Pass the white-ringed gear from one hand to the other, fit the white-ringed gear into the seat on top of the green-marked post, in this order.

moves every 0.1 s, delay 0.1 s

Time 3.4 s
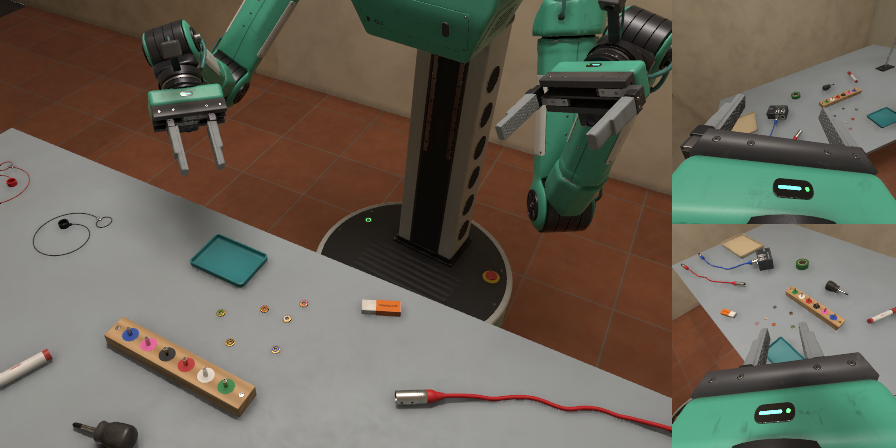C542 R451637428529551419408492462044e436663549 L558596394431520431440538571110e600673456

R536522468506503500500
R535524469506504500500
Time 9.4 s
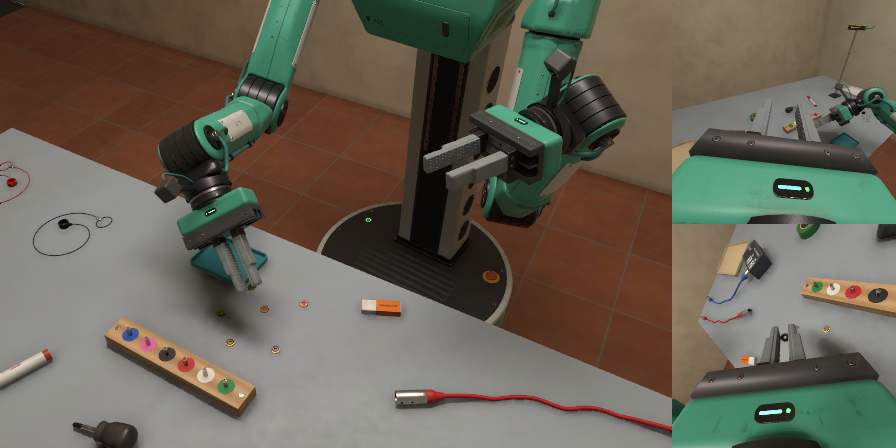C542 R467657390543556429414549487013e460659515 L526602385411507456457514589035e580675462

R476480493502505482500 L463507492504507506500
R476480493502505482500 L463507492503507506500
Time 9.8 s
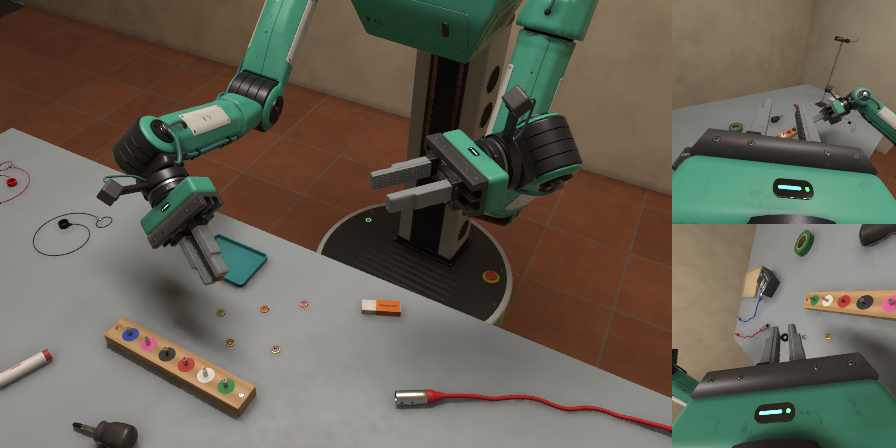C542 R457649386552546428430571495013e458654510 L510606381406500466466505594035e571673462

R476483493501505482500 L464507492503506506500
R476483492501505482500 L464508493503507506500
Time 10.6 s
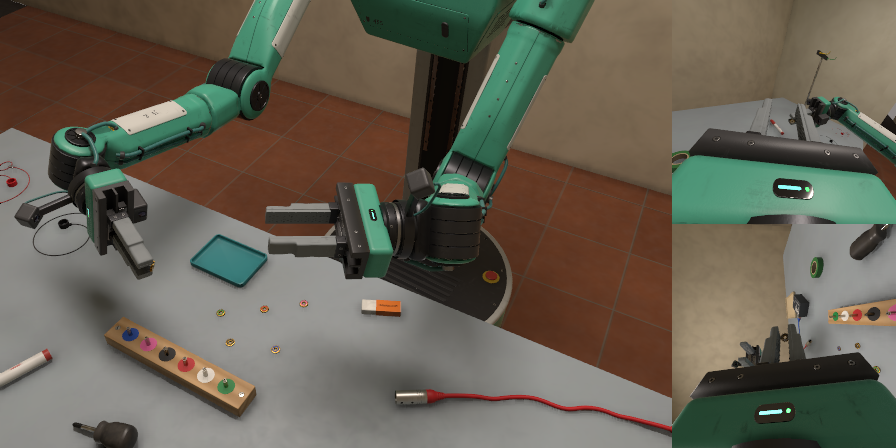C542 R438637378558519421478597507013e453642501 L478613373402484485486491599035e556666460

R486488493502505481500e500486489 L465508494504508507500
R489488493502505481500e502488490 L465508494504508507500
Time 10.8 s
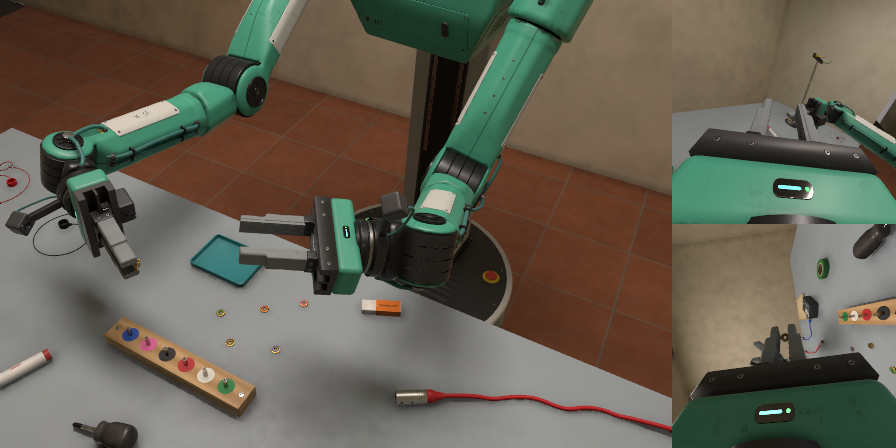C542 R434634377558512419492599509013e452639500 L470615372403479490493488599035e552664459

R493490494502505482500e502491493 L466509495504508508500
R494490494502505482500e503493495 L466508496504508508500
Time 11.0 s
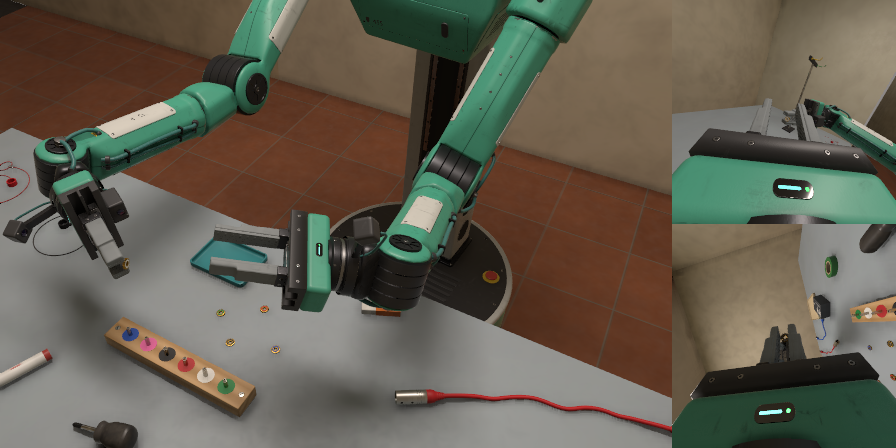C542 R432632375556505417506599511013e453637498 L463617370404474496500485599035e548660456

R497491495502505481500 L467508498505509508500
R500492495502505482500 L471508498505509507500
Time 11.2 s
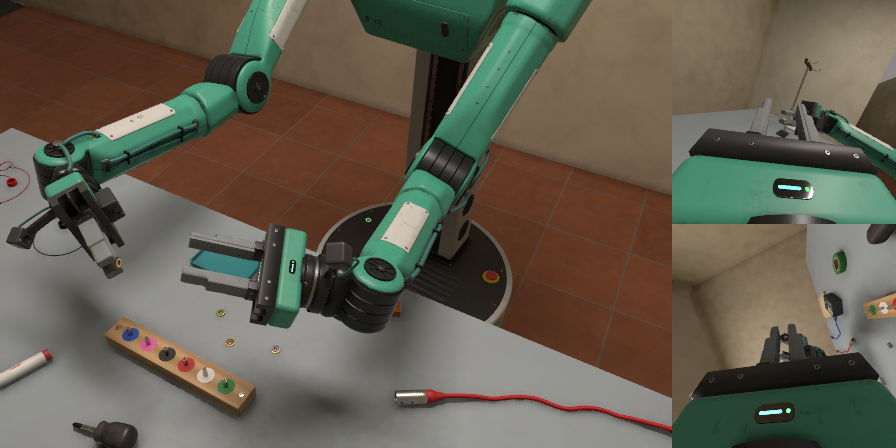C542 R431631373553499415520597512013e454636497 L455619369405467501507482598035e544655454

R502494496501505485500 L476507500504507506500
R504494498501504488500 L482505502502505505500
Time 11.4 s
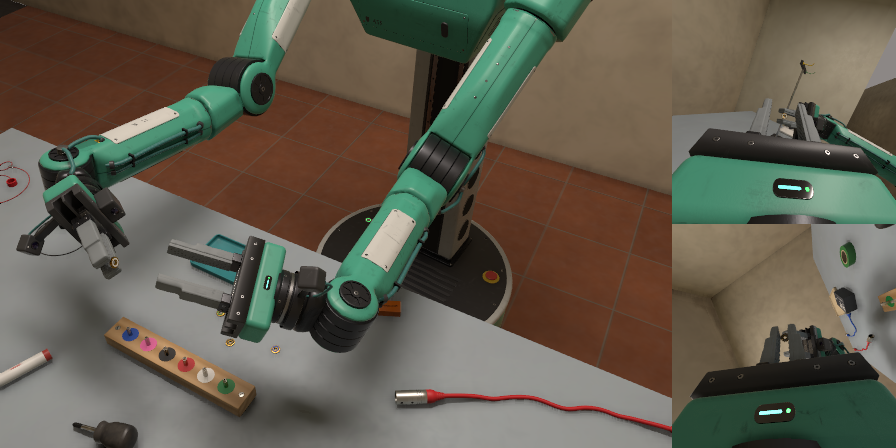C542 R431629372550494413533593513013e456637497 L449621368408462506515479597035e540650450

R507495499500502492500 L488504503
R507494499 L492502503
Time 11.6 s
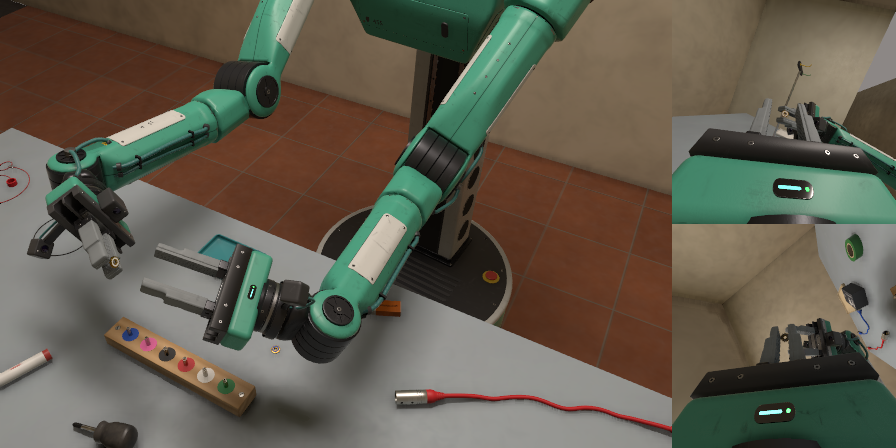C542 R432629371547491412541590512013e459639497 L445622369409459509519478596035e538646447

R505495500500500499500 L496501502
hold
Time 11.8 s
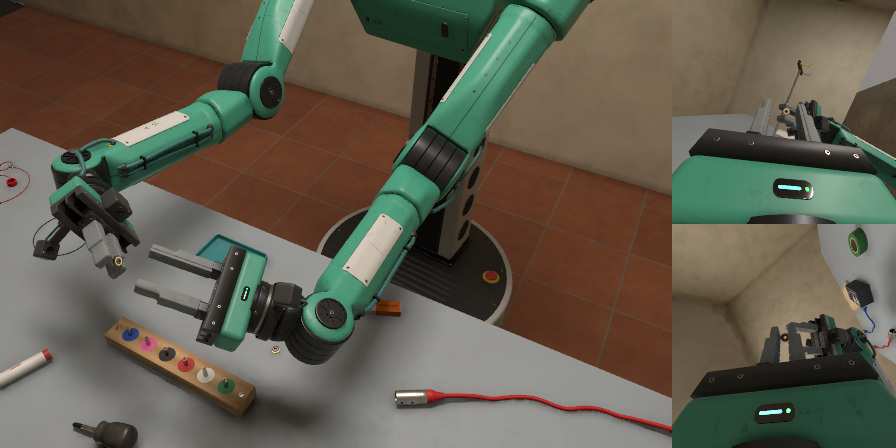C542 R433628371547490412542590512013e460640496 L444623369409459509519478596035e538645447

hold
hold
hold
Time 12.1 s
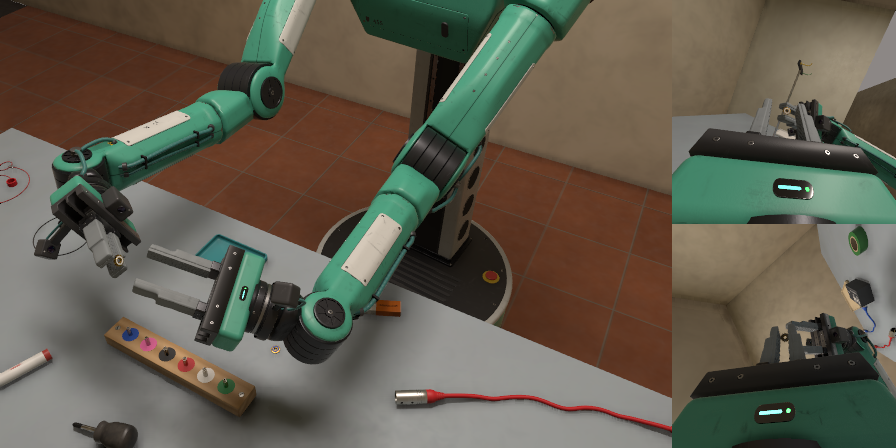C542 R433628371547490412543590512013e460640496 L443623369409459509519478596035e537645447

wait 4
L502498502
R502499501
L501498502
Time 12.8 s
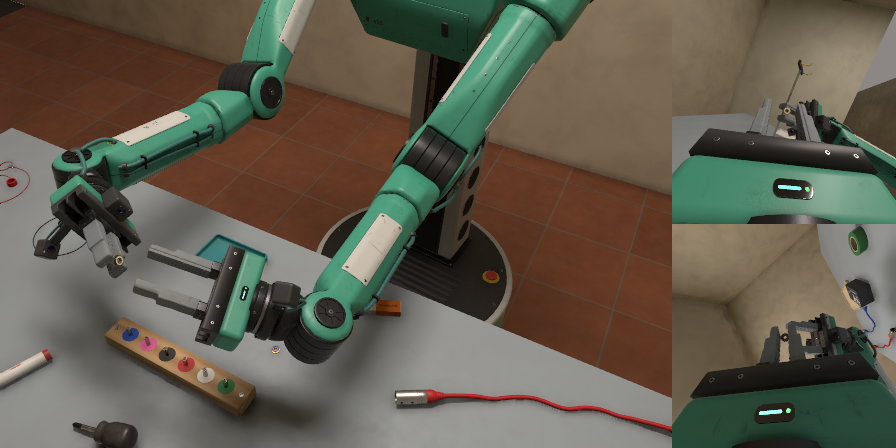C542 R433628371547490412543590512013e460640496 L444623369409459509519478596035e538645447

hold
hold
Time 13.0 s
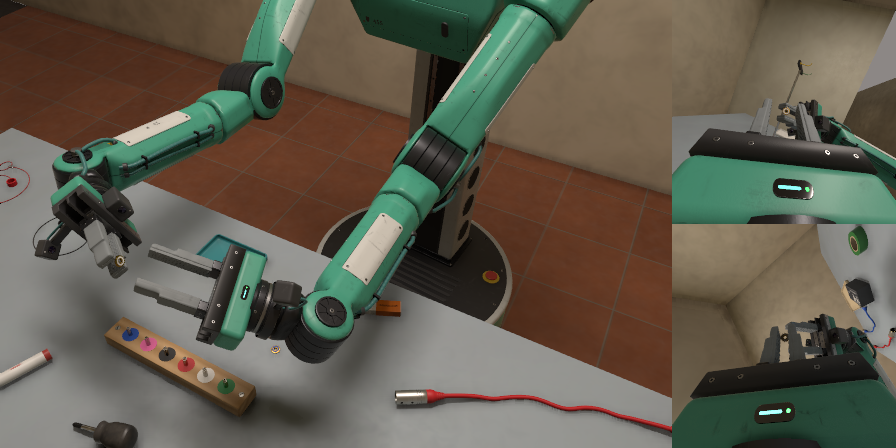C542 R434628371547490412543590512013e460640496 L444622369409459509519478596035e538645447

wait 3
L496497504500500500488
L491496507
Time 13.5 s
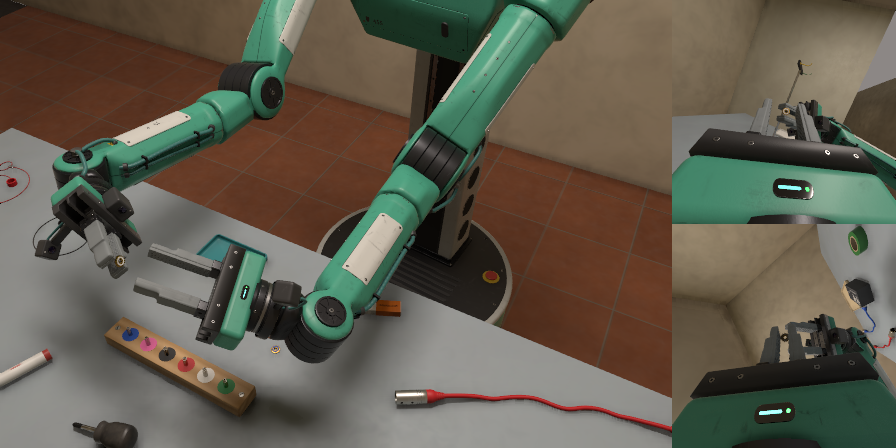C542 R434628371547490412543590512013e460640496 L444622369409459509519478596035e537645447

L487497509
L486498509501500500500
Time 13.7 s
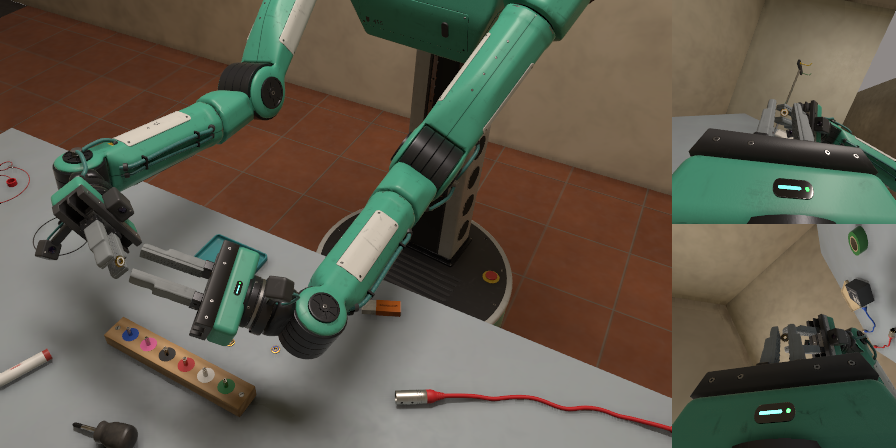C542 R434628371547490412543590512013e460640496 L441622371409459509519478596023e536645447

L488499507
L491500505
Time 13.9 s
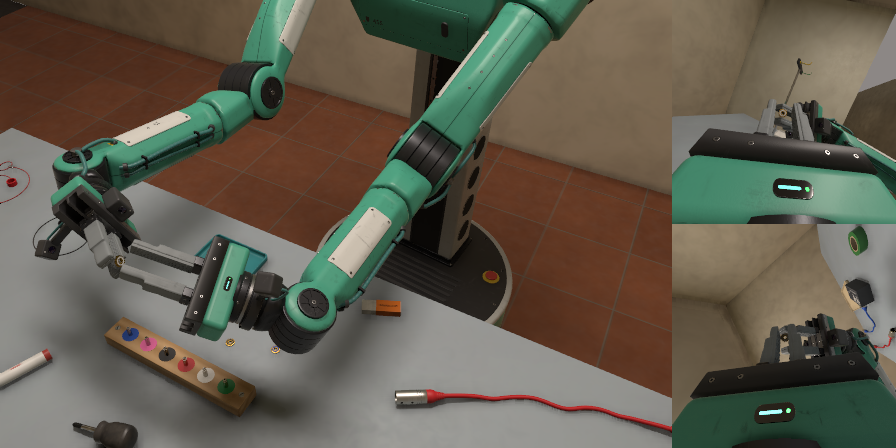C542 R434628371547490412543590512013e460640496 L438622372409459508519478596023e535644448

R501498502 L495501503
L498500503
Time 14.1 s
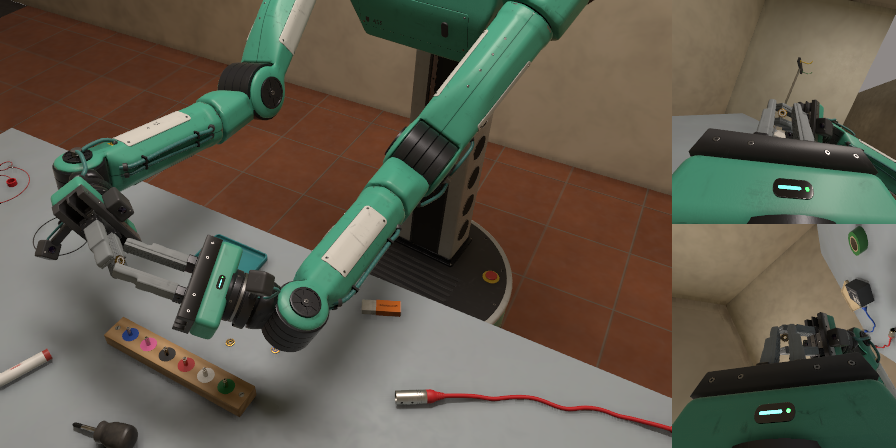C542 R434628371547490412543590512013e460640496 L436622373409459508519477596023e534643448

L499500502
hold
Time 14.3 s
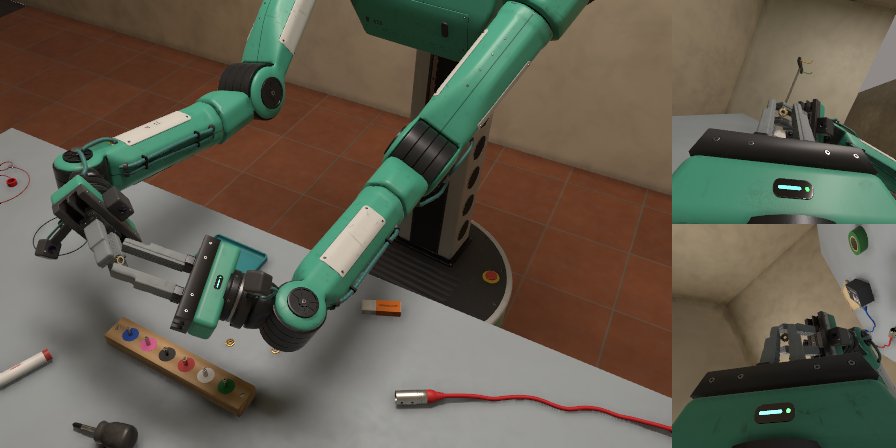C542 R434627371547490412543590512013e461640496 L435622373409459508519477596023e534643448

hold
hold
hold
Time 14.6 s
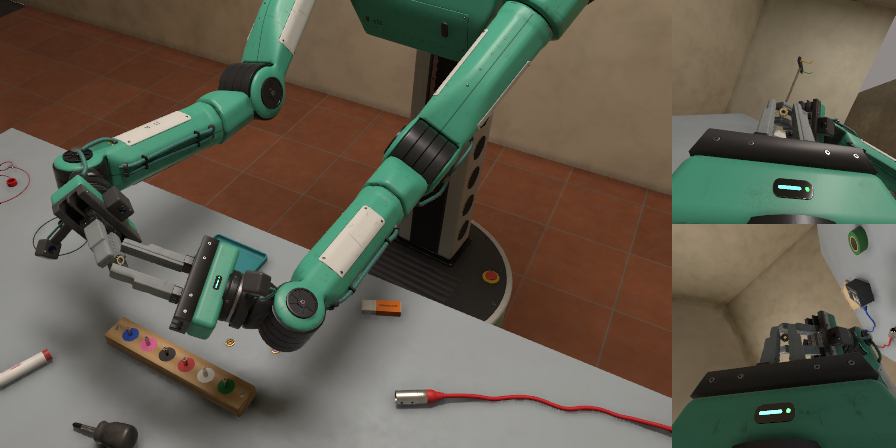C542 R434627371547490412543590512013e461640496 L435623373409459508519477596023e534643448

hold
hold
L501498502500500500476
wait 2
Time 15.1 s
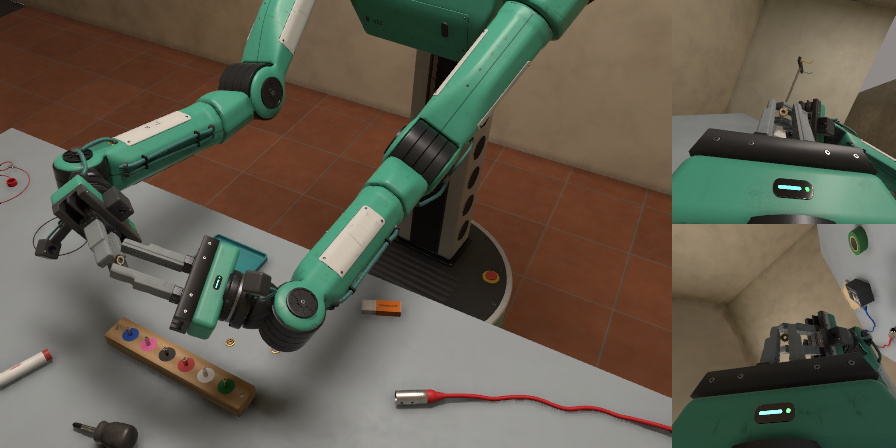C542 R434627371547490412543590512013e461640496 L435622373409459508519477596020e534643448

L501499501
hold
hold
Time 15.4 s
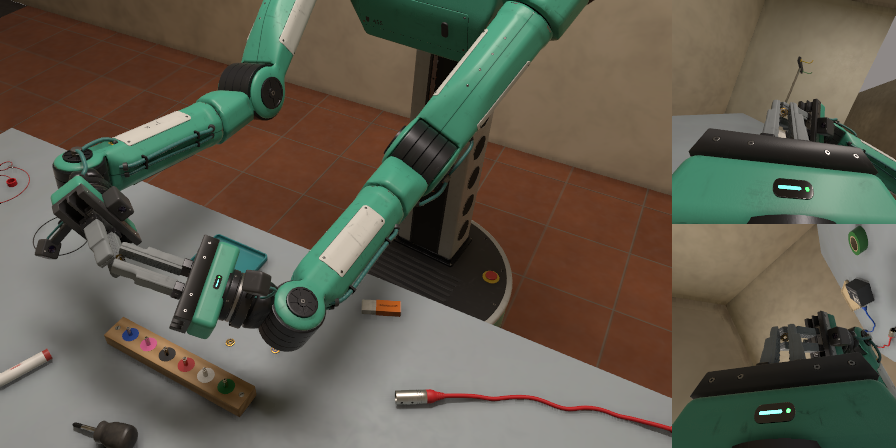C542 R434628371547490412543590512013e461640496 L435622373409459508519477596012e534643448

R501499501500500500513
hold
hold
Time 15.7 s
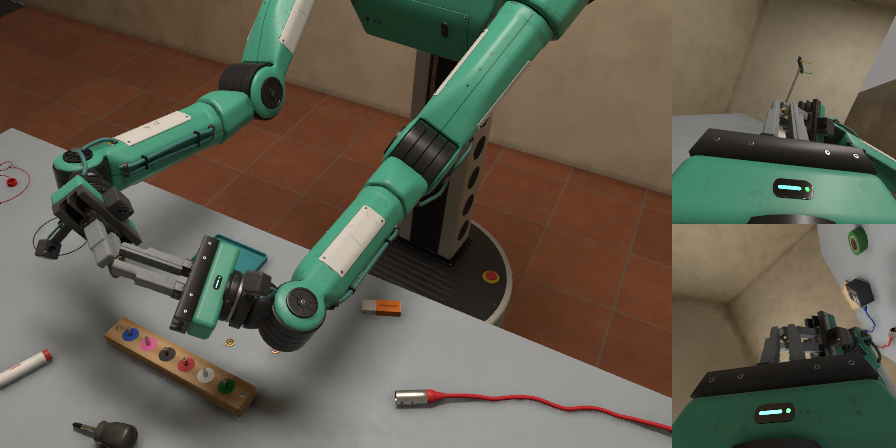C542 R434628371547490412543590512014e461640496 L435622373409459508519477596012e534643448

hold
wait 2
R495500503 L506497500
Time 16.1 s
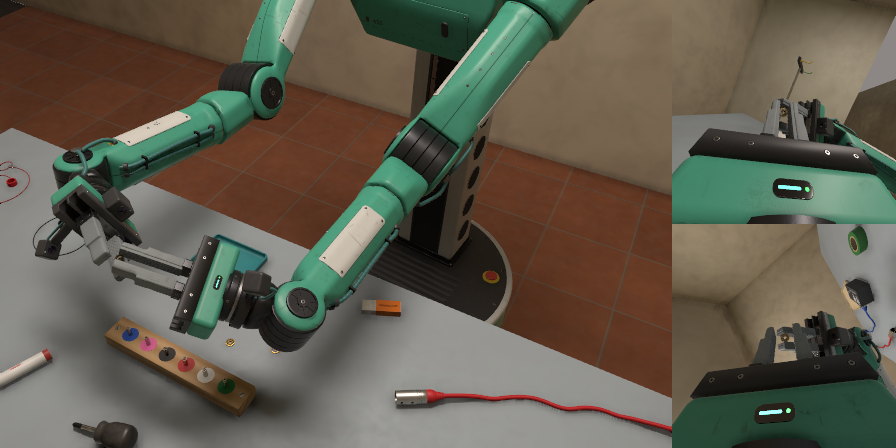C542 R434628371547490412543590512026e461640496 L435622373409459508519477596012e534643448

R489503506 L512494499
R483506509 L520493497499500497500
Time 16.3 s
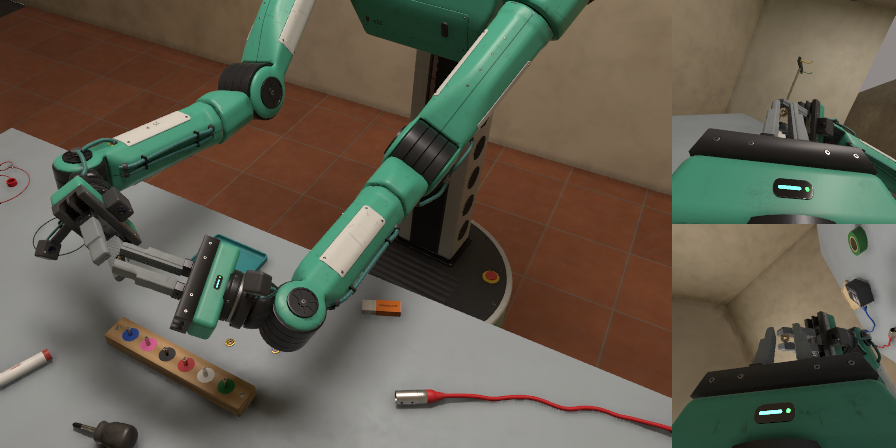C542 R433628371547490412543590512026e460640496 L436622373409459508519477596012e534643448

R480507511 L525493495498499493500
R477508513 L530495494497498488500
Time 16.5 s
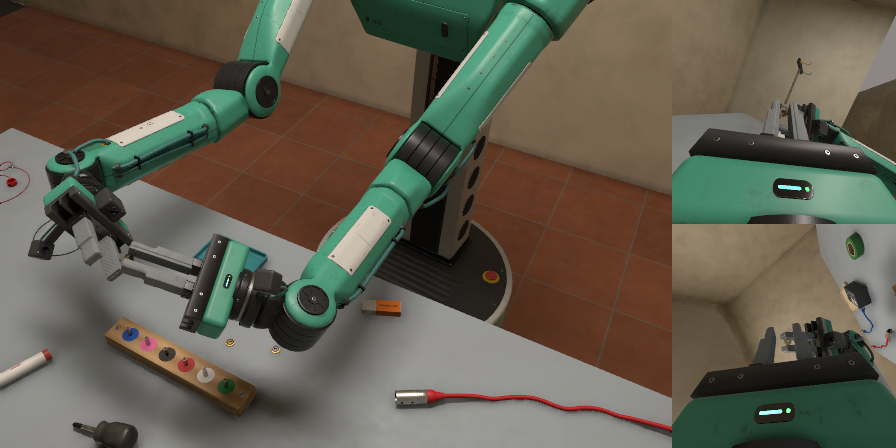C542 R429629372547490412543590512026e458639497 L440621372408461508518477596012e536645449

R475509515 L532497494497497484500
R475510516 L532502495497497483500
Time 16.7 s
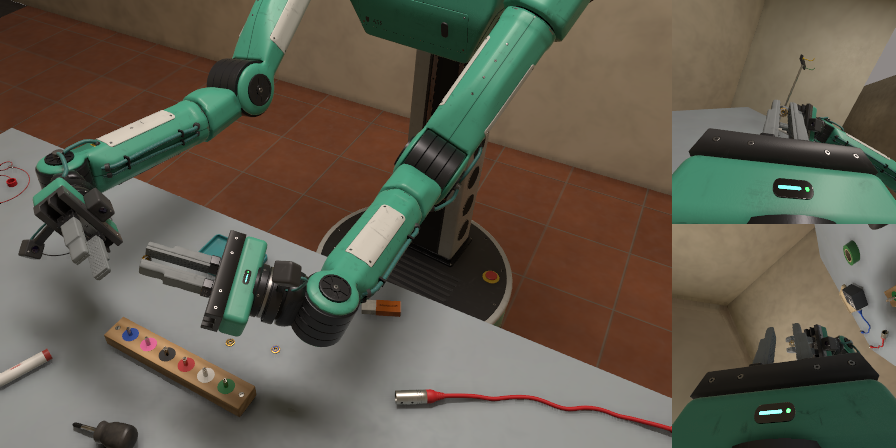C542 R424631375547490412543590512026e454639498 L446620370405469507515478596012e540649449

R475509516 L530506495497497483500
R479507515 L528510496497497483500
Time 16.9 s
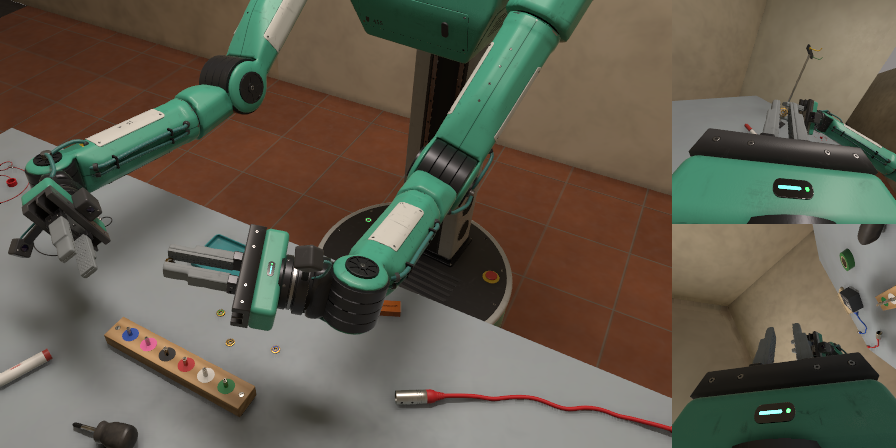C542 R418634378547490412543590512026e451638500 L453621369402482505509478597012e545653448

R484505513 L527512497497497482500
R490503509 L526516498497497482500
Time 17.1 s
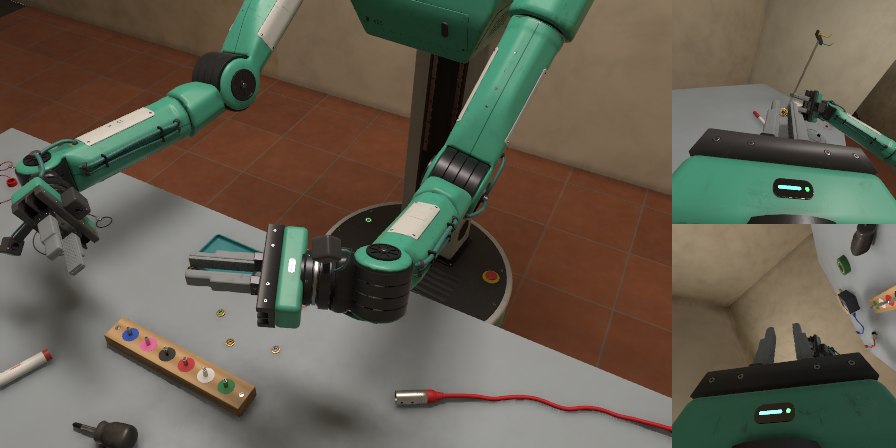C542 R413636381547490412543590512026e448637501 L458623368400495503504479598012e551655447

R494501506e496493498 L524519497497497483500
L521523498497497483500
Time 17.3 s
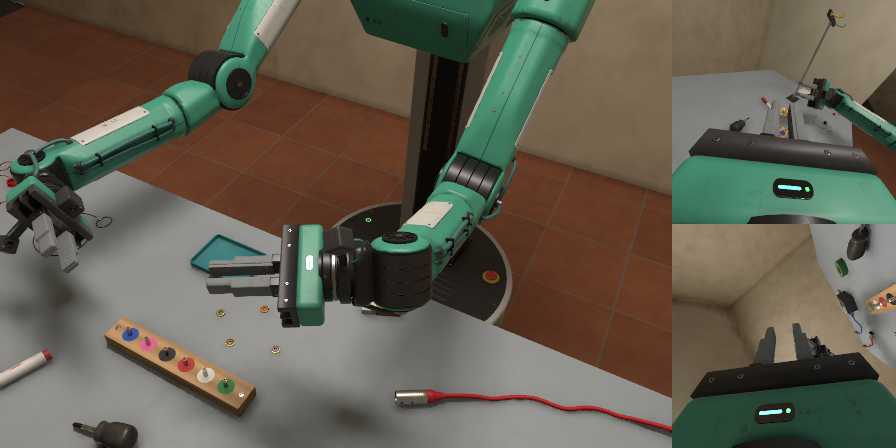C542 R411637383547490412543590512026e446637502 L464626368400508501499481598012e556657445

L518525498497497482500
L515527498497497482500
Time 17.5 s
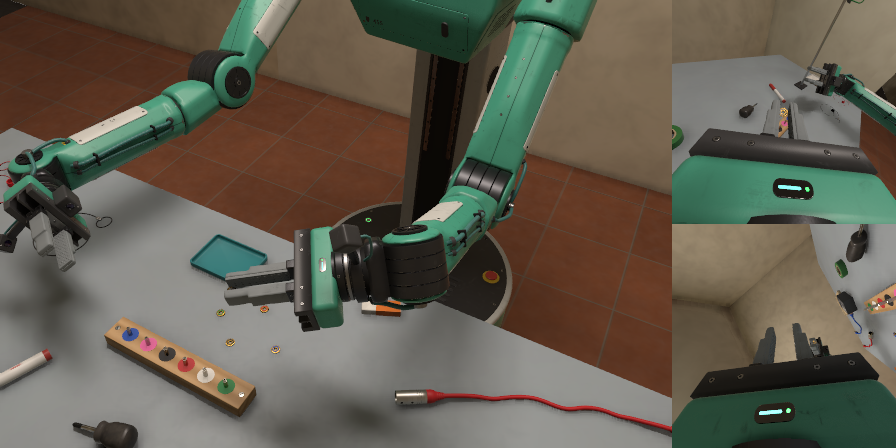C542 R410637383547490412543590512026e446637502 L468632367402521498494484598012e561658444

L512529499497497482500
L509532500497497482500
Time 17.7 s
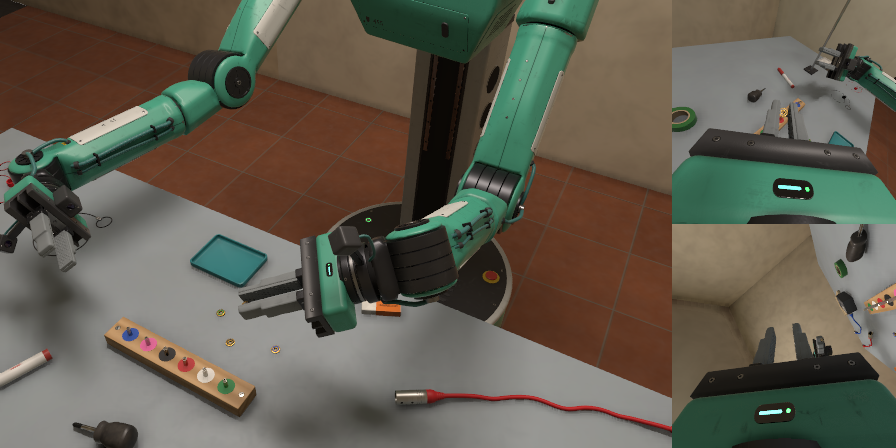C542 R410637383547490412543590512026e446637502 L472637366406533495490487599012e564659442

L506534499497497482500
L501535499497497482500
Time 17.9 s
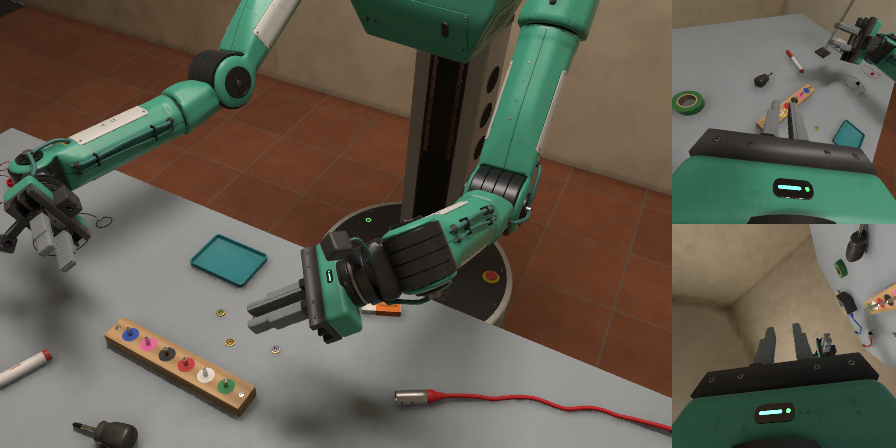C542 R410637383547490412543590512026e446637502 L473644366411545492486490599012e567659442

L498535499497497483500
L495532499497497487500
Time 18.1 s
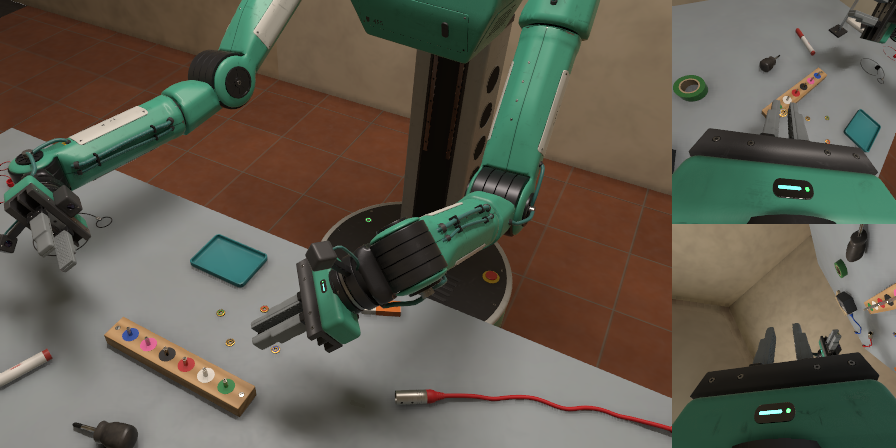C542 R410637383547490412543590512026e446637502 L474652365418557489483494598012e567659441

L494527499498498492500
L494519500
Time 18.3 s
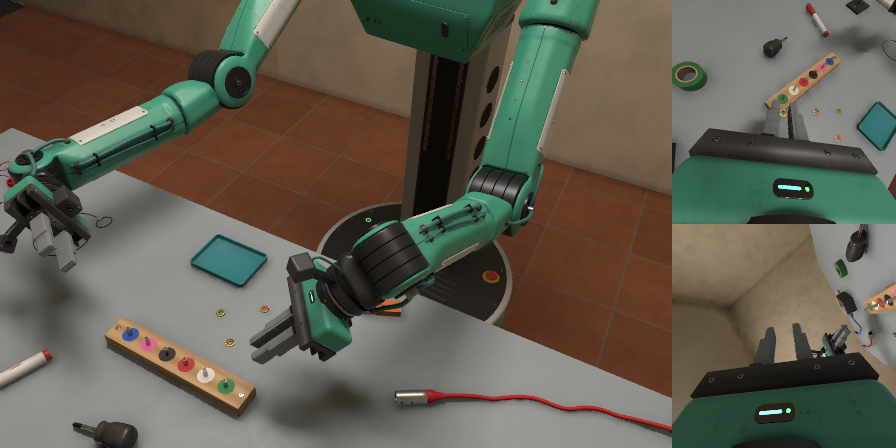C542 R410637383547490412543590512026e446637502 L472660365425564486480498598012e567659441

L496511500500500499500
R501498502 L499505500
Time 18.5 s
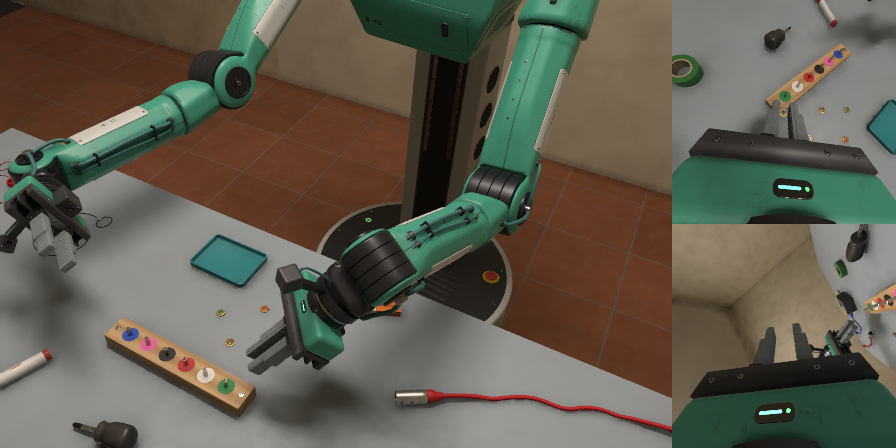C542 R410637383547490412543590512026e446637502 L471664365427566485480500598012e566659441

L500500501
hold
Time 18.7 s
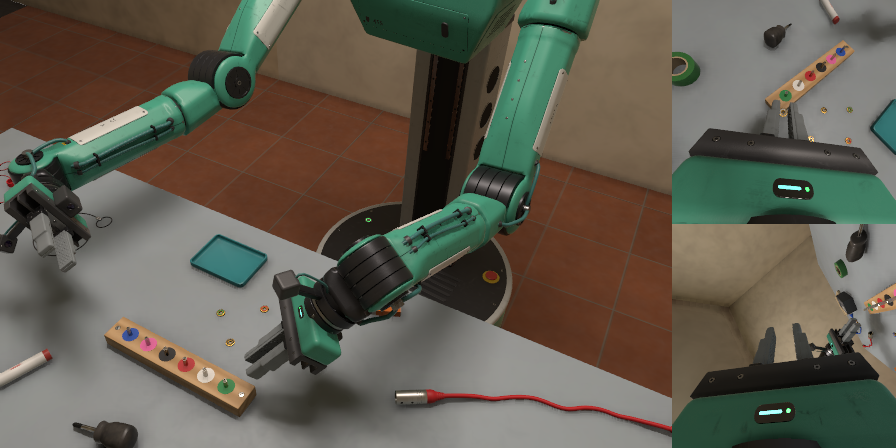C542 R410637383547490412543590512026e446637502 L470666364427567486480499598012e566659441

L500499501
hold
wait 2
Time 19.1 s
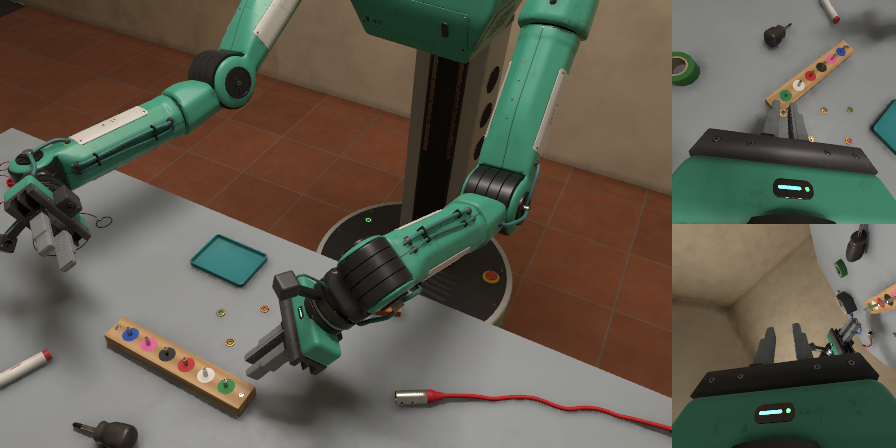C542 R410637383547490412543590512026e446637502 L470666364427567486480499598012e566659442

L494499500
L487501500
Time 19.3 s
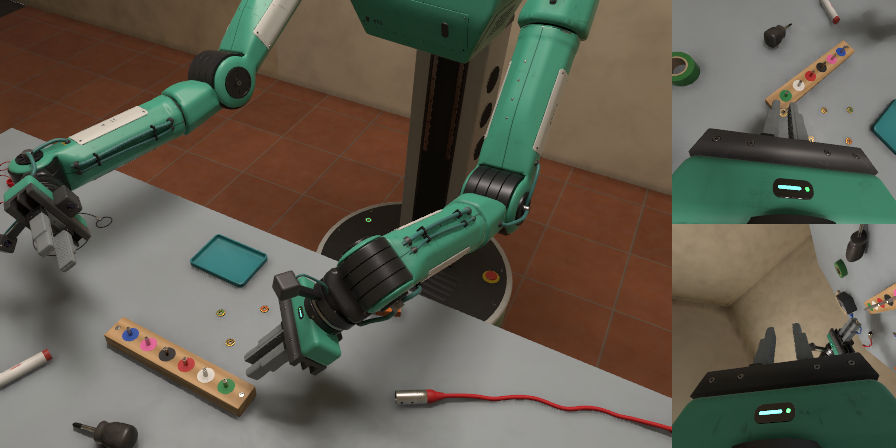C542 R410637383547490412543590512026e446637502 L470666364427567486480499598012e566659442

L481503499
L480504499499499500500
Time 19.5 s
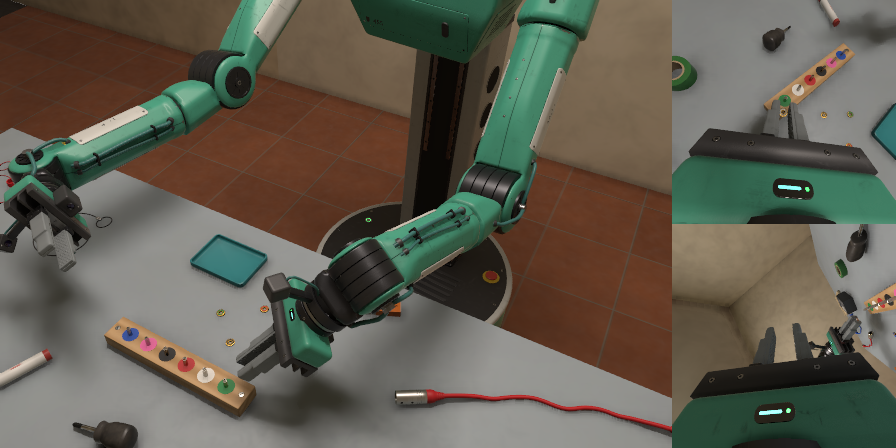C542 R410637383547490412543590512026e446637502 L467667364427567486480499598012e564658441

L484504499
L490504500
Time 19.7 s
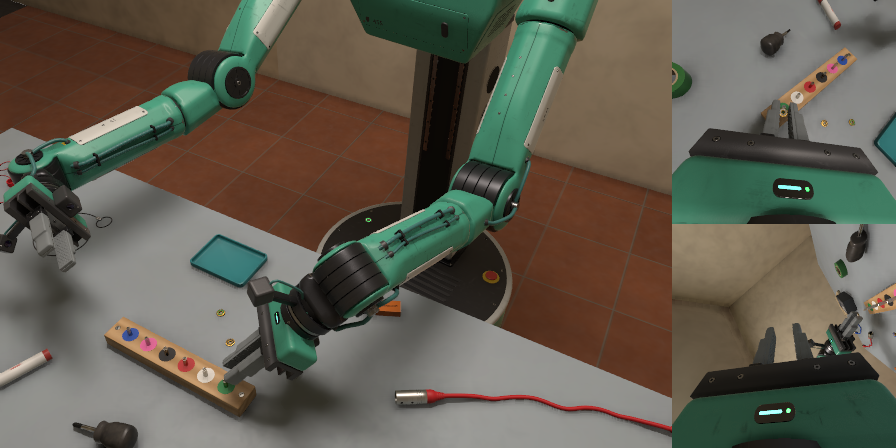C542 R410637383547490412543590512026e446637502 L462668364427567485479500598012e561656441

L495503500
L498503500
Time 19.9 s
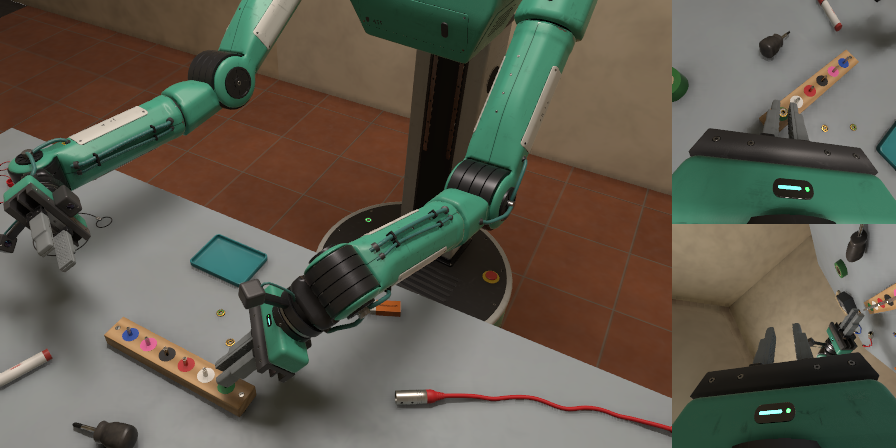C542 R410637383547490412543590512026e446637502 L460669363427567485479500598012e559655441

hold
hold
